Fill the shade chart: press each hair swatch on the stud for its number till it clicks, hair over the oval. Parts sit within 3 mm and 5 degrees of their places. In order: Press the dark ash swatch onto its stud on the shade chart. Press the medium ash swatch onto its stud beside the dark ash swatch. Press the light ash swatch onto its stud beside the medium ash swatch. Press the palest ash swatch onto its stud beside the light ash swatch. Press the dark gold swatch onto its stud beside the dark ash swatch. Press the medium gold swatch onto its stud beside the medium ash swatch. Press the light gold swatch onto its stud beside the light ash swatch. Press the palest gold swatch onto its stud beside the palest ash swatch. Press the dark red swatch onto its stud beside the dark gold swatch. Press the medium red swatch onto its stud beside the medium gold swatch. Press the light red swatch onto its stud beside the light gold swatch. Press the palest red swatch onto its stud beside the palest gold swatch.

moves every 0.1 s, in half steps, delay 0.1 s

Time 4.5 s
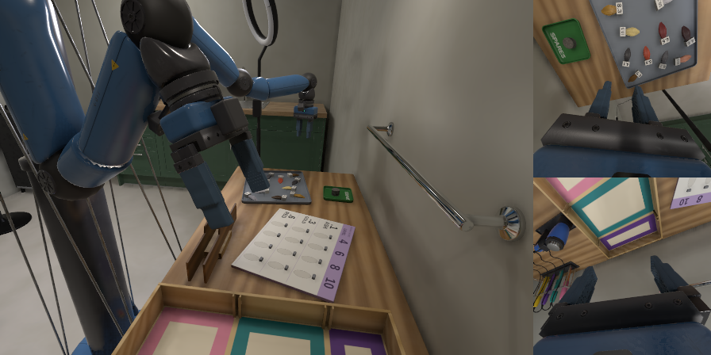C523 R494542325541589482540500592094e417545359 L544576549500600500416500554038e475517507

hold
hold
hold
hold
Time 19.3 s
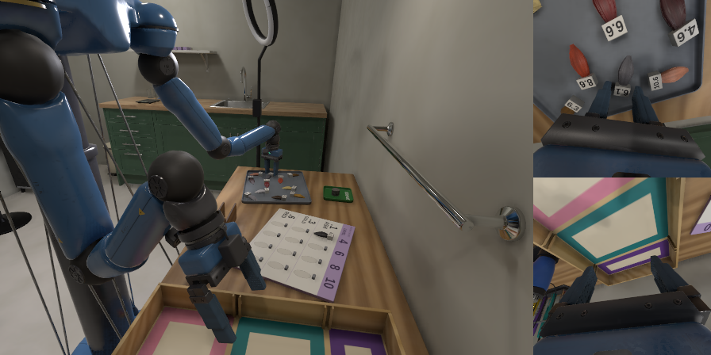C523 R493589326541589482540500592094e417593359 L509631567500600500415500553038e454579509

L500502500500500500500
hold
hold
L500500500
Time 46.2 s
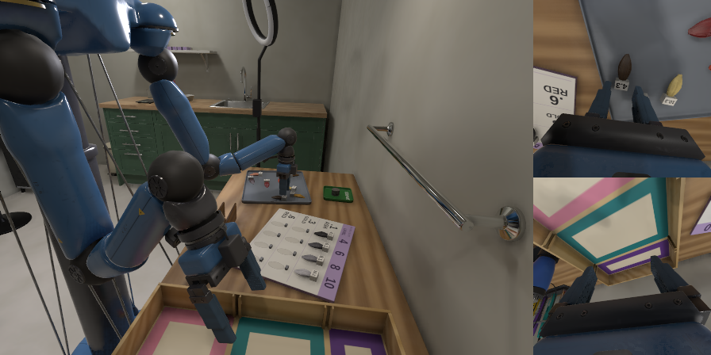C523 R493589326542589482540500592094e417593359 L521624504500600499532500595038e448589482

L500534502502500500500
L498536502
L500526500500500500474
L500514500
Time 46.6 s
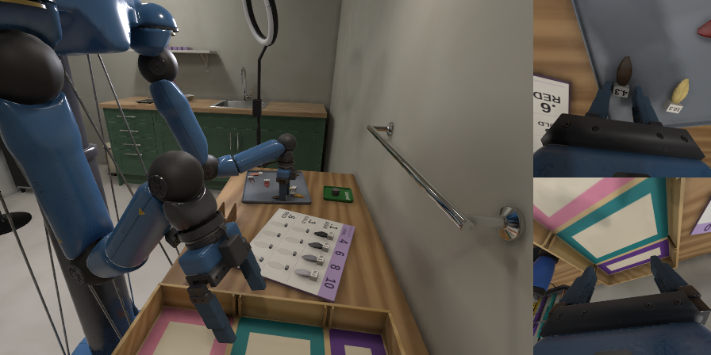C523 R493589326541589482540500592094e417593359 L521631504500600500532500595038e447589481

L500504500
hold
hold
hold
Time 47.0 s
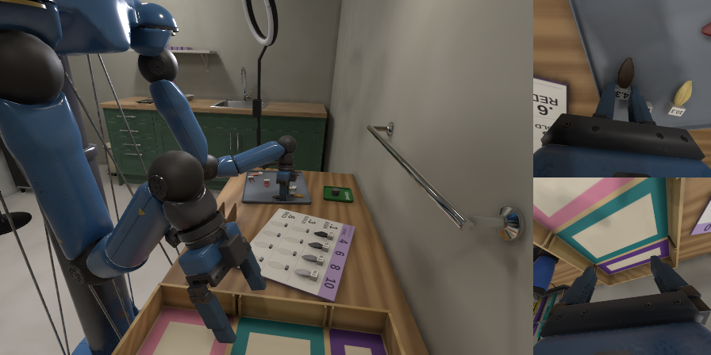C523 R493589326542589482540500592094e417593359 L521632504500600500532500595025e447589481

L500498500
L500484500
L500466500
L503456488500502498500
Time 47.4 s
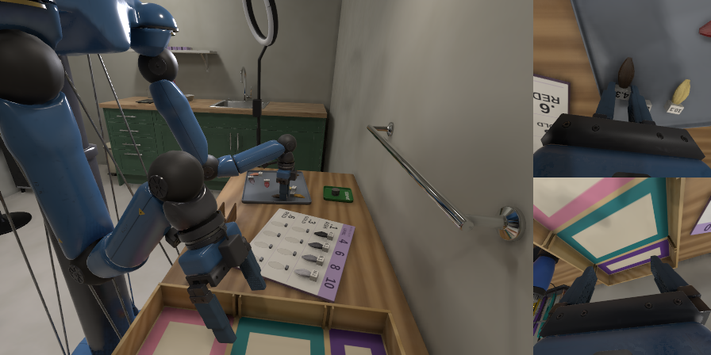C523 R493589326541589482540500592094e417593359 L521630504500600500532500595025e447589481

L506458472
L514468449500502496500
L519478425500504494500
L523486405500504496500
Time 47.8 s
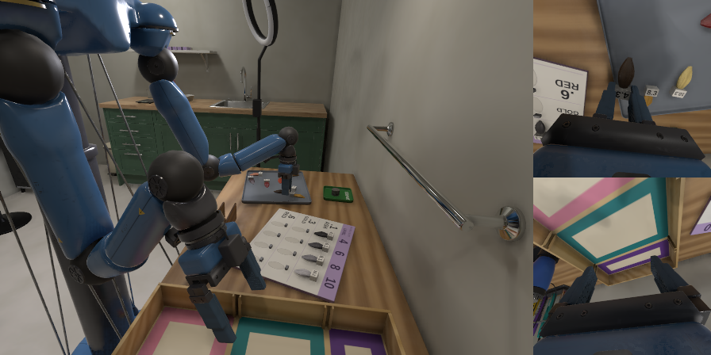C523 R493589326541589482540500592094e417593359 L524622495503600501534499594025e448589480

L528492392500504498500
L530498386498506502500
L530502386498506506500
L530504386500506506500
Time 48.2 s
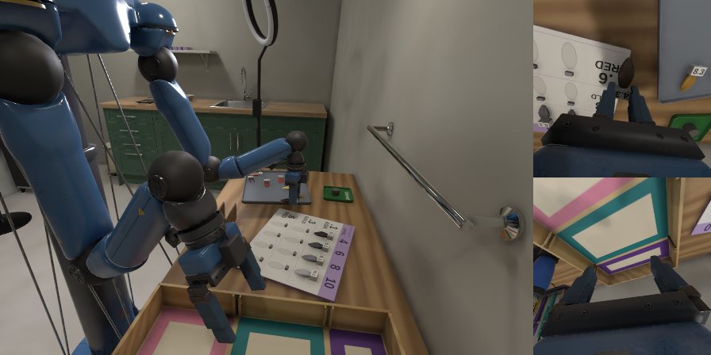C523 R493589326541589482540500592094e417593359 L530620472503600501538499593025e452588473

L528508388500506504500
L525508402
L522508419498504500500
L514508445
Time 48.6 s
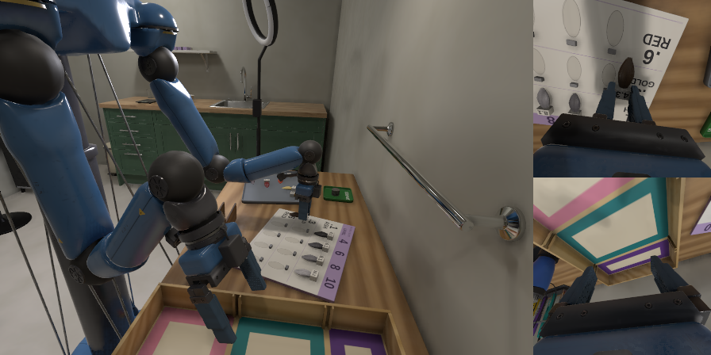C523 R493589326541589482540500592094e417593359 L536622449500600501541499591025e459584465

L508506467
L503502484
hold
hold
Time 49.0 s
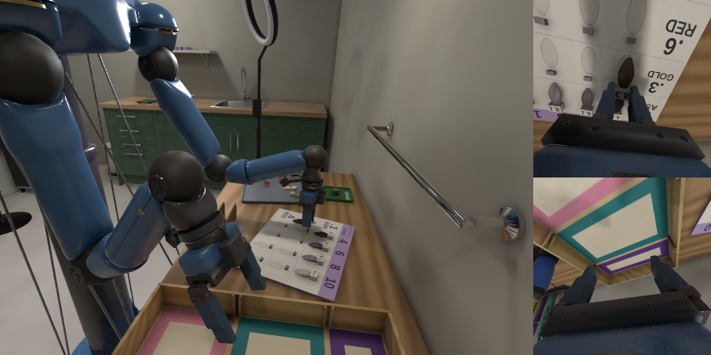C523 R493589326541589482540500592094e417593359 L537623442500600500542500591025e462582461

L500512502
L500526500
L500528500500498500500
L500522500
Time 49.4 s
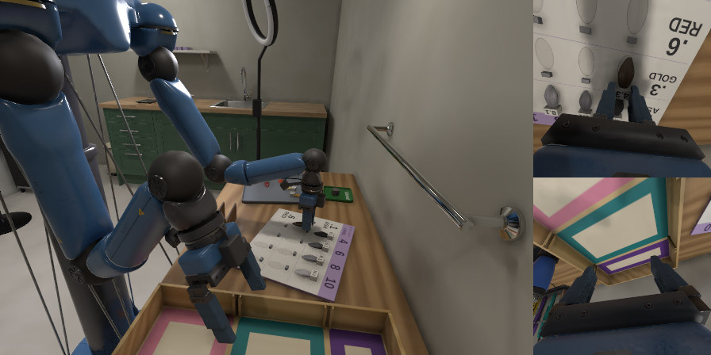C523 R493589326541589482540500592094e417593359 L537627442500600500542500591025e461583461

L500524500
L500528500
L500532500
L500538502
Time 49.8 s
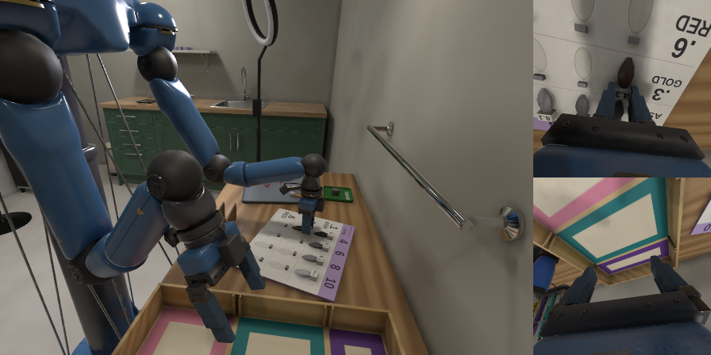C523 R492589326542589482540500592094e417593359 L537630442501600500541500591025e461583461

L500520502
L500500502
L500494500
L500494500500500500500
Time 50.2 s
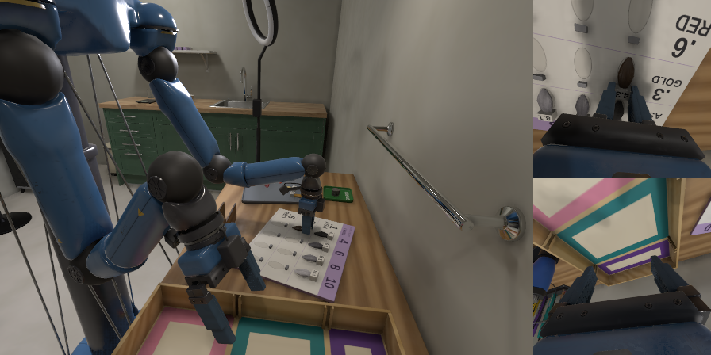C523 R493590326541589482540500592094e416593359 L537630442500600500541500591025e461583462

hold
hold
hold
L500494500500500500513
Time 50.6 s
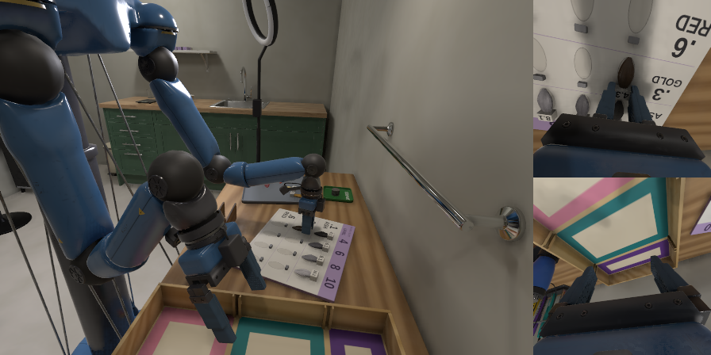C523 R493589326542589482540500592094e417593359 L537630442500600500541500591025e461583462

hold
hold
hold
hold
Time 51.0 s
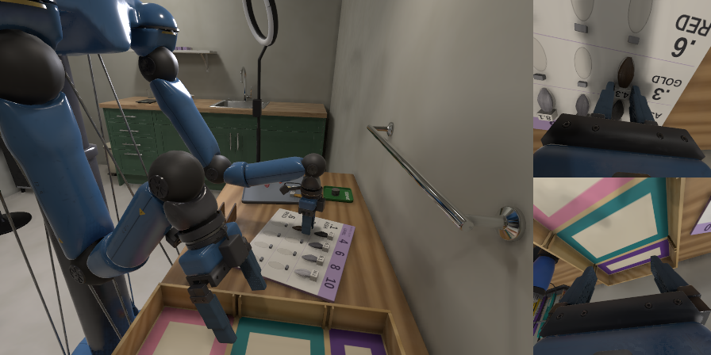C523 R493589326541589482540500592094e417593359 L538629442501600500541500591036e461583462

hold
L500496500
L500484500
L500470504500496500500
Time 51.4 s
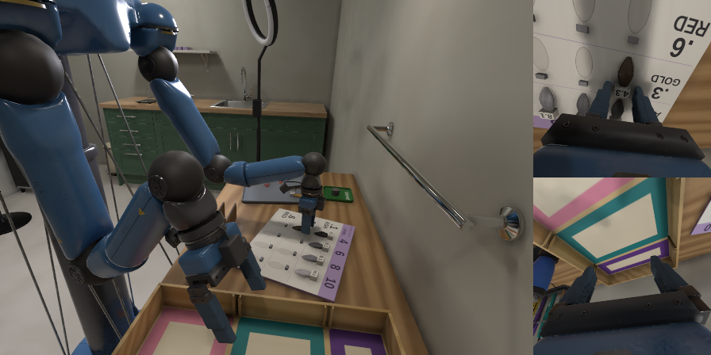C523 R493589326541589482540500592094e417593359 L537628442500600500541500591038e461583461

L497466514500488500500
L498472528500476500500
L499480546500458500500
L497486564500442500500
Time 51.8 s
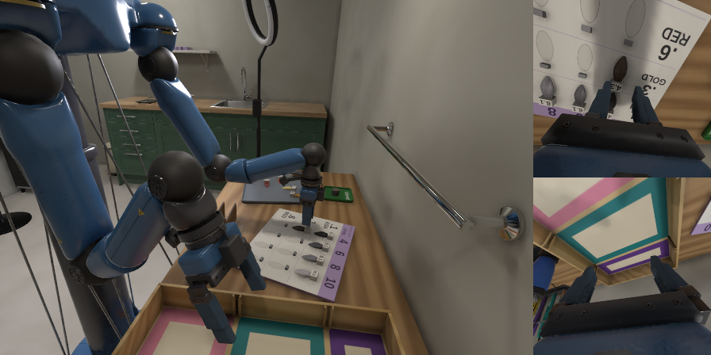C523 R493589326542589482540500592094e417593359 L537622446501600500528500596038e461583462

L497490576500430502500
L496494584500422500500
L496496588502420500500
L496500588502420500500
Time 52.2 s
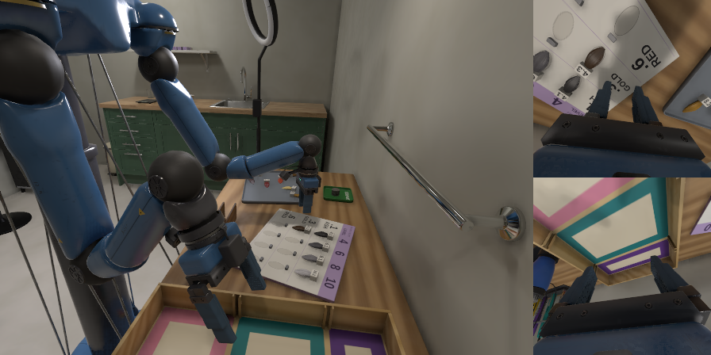C523 R493589326542589482540500592094e417593359 L536620464500600500474500597038e460584468

L498500586500420500500
L498500586500420500500
L498498588500420500500
L496500588500420500500
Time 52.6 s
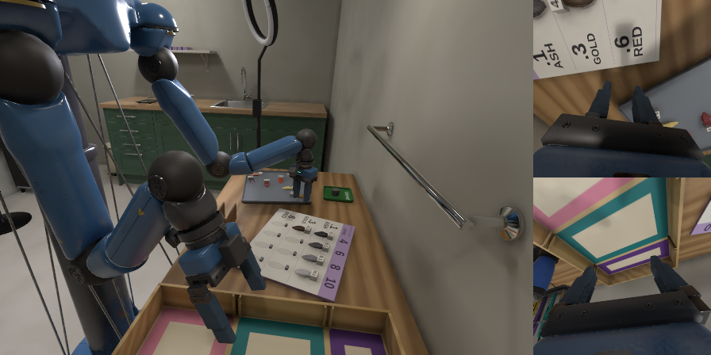C523 R493589326542589482540500592094e417593359 L536620483500600500423500564038e460584475

L496500586502420500500
L496500586502420500500
L498498586500420500500
L498498586500420500500
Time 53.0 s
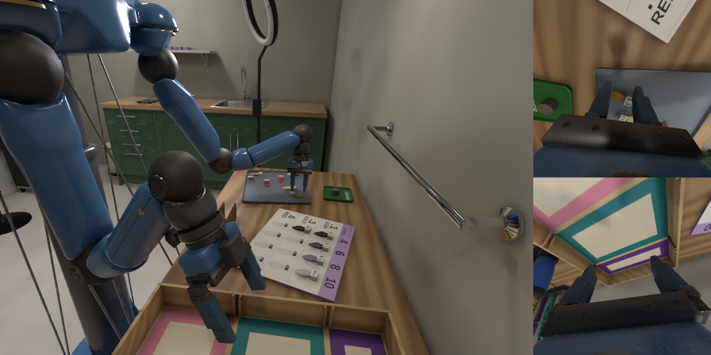C523 R493589326542589482540500592094e417593359 L535620502500600500400500508038e461583482

L496500586502420500500
L496500588502420500500
L498498588500418500500
L498498586500418500500
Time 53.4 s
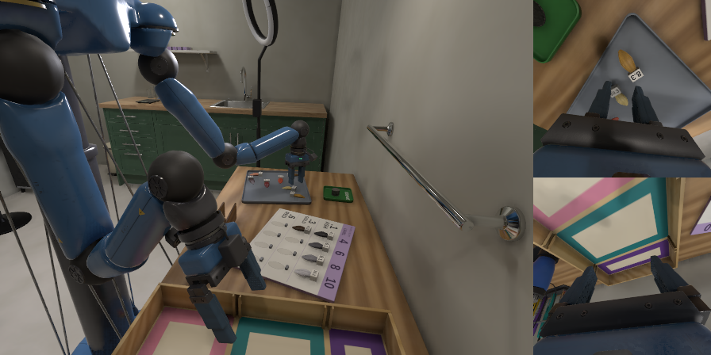C523 R493589326542589482540500592094e417593359 L534620521500600500414500449038e463581490

L496500586502420500500
L496500586502420500500
L496502586500420500500
L498506586500420500500
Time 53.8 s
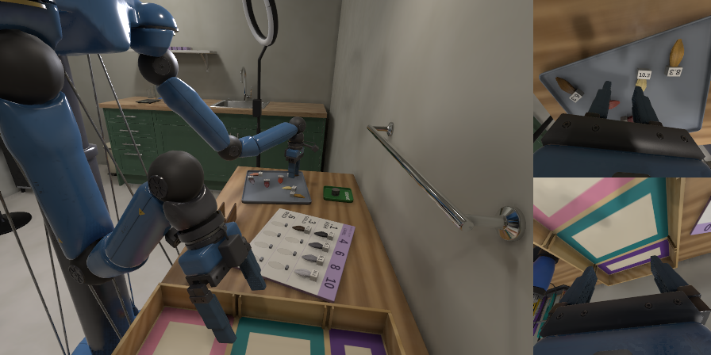C523 R493589326542589482540500592094e417593359 L534620541499600500460499408038e466576500

L498510588502420500500
L496510584502424500500
L495512570502434498500
L498510554502448498500
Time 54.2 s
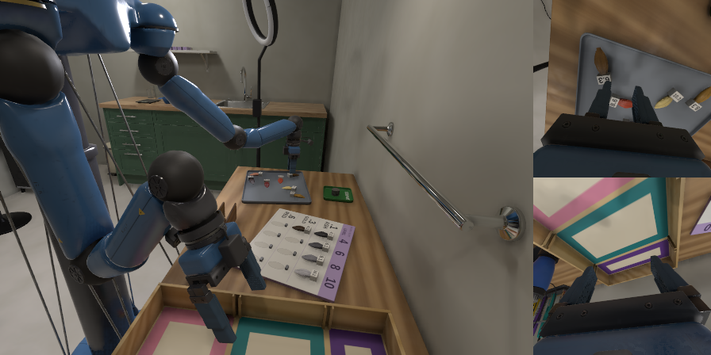C523 R493589326542589482540500592094e417593359 L533623559499600499517499401038e469568510

L500508534500466500500
L499504518500482500500
L500502506502492500500
hold
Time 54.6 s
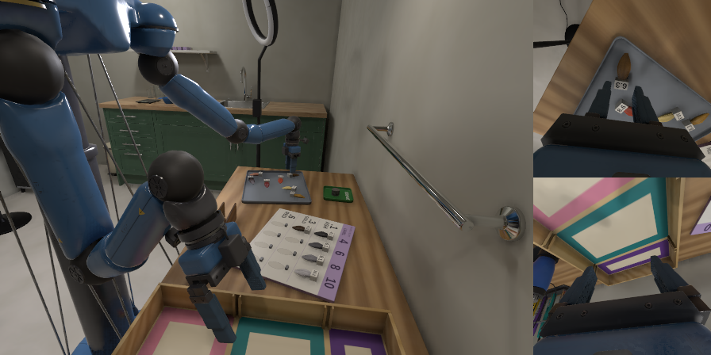C523 R493589326542589482540500592094e417593359 L533624566500600499539499408038e471564516

hold
L498520500500500500500
L498536502
L498536502500498500500
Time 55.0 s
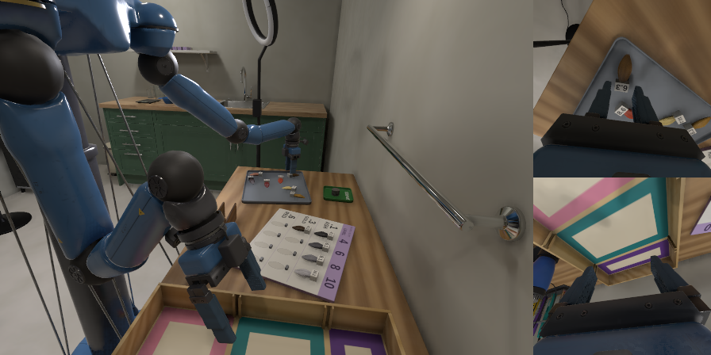C523 R493589326542589482540500592094e417593359 L533627566499600500540500408038e471564515

L498524500500498498474
L498512500
L500504500
hold
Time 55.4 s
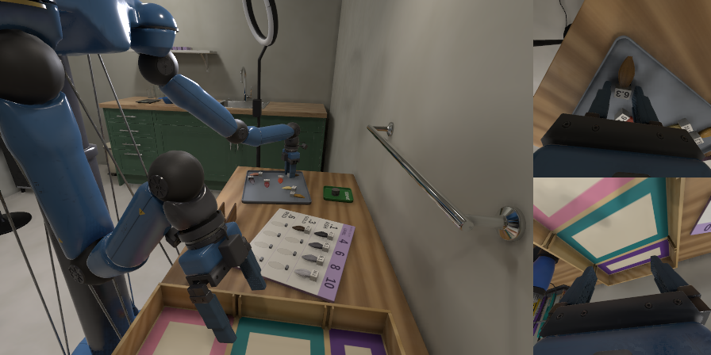C523 R493589326541589482540500592094e417593359 L532632566500600500541500409035e471564516

hold
hold
L500496500
L500480500
L498462498500502500500
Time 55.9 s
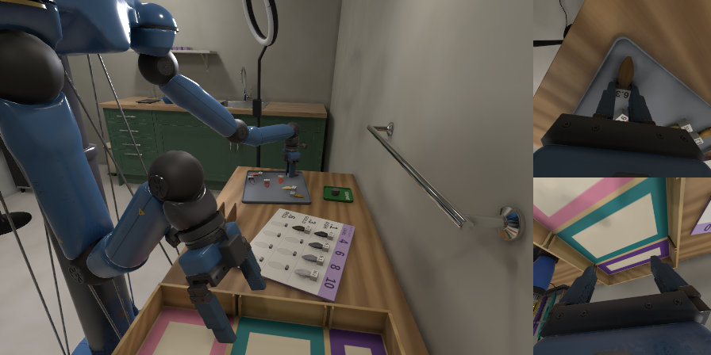C523 R493589326541589482540500592094e417593359 L533632566500600500541500409025e471563516

L499456486500512502500
L500460472500522502500
L499470452500538500500
L499480434500556500500
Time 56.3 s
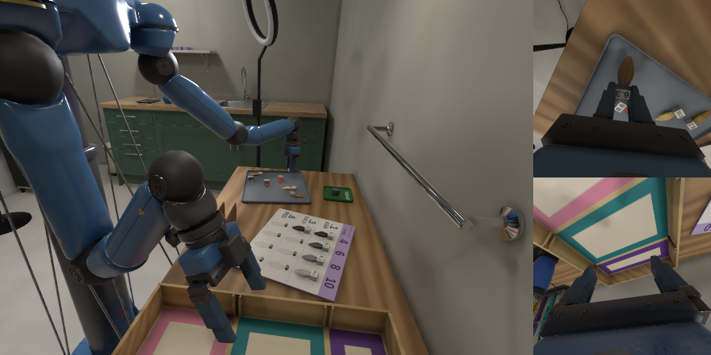C523 R493589326542589482540500592094e417593359 L533623563500600500533500406025e470566513

L498488416498570500500
L499492406498576502500
L499496402500580502500
L499498402500582500500
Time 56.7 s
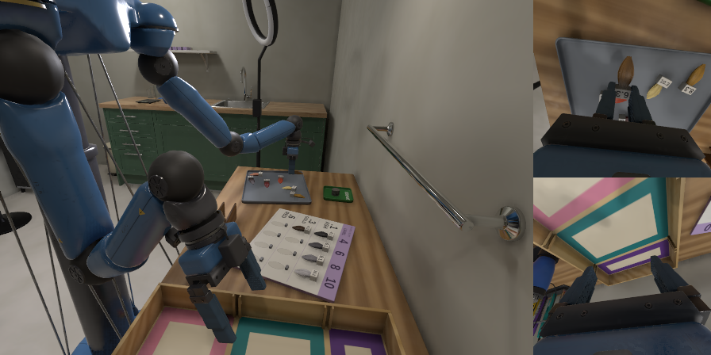C523 R493589326541589482540500592094e417593359 L532620546500600500484500401025e466574503

L497500402498580500500
L497502404498580500500
L499502404500580500500
L499500402500580502500
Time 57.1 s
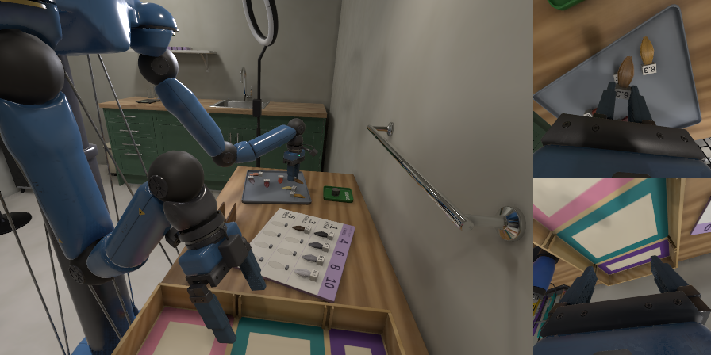C523 R493589326541589482540500592094e417593359 L532620524500600500429500429025e461581492

L499498402498580502500
L499500404498582500500
L499500404500582498500
L497500402500580498500
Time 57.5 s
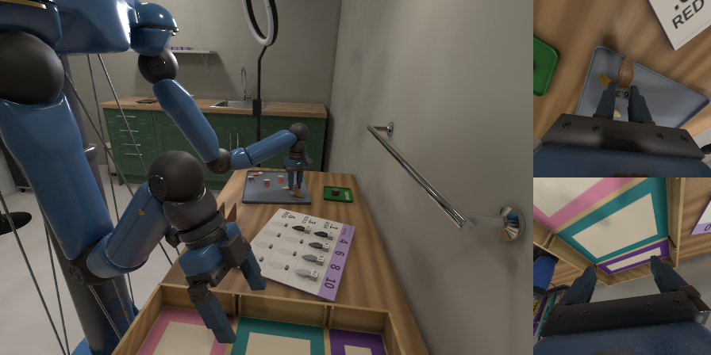C523 R493589326541589482540500592094e417593359 L532620503500600500401500483025e458585483

L499500402500580498500
L499500404500580500500
L499498404500580500500
L499500404500580500500
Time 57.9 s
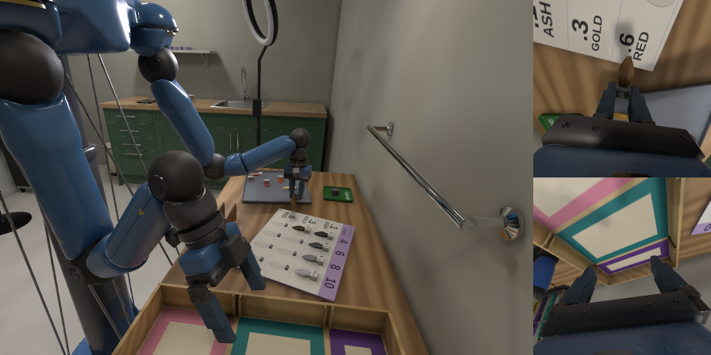C523 R493589326541589482540500592094e417593359 L531620481501600501410501544025e455587475

L499500402500582500500
L497500402500582502500
L497502402500580502500
L499504404500580504500
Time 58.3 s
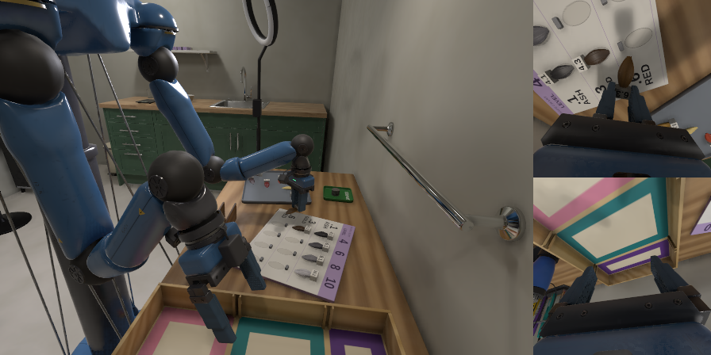C523 R493589326541589482540500592094e417593359 L531620459501600501452500588025e455586468

L501506404500580502500
L499508406498578500500
L498508418498568500500
L499506436500556500500
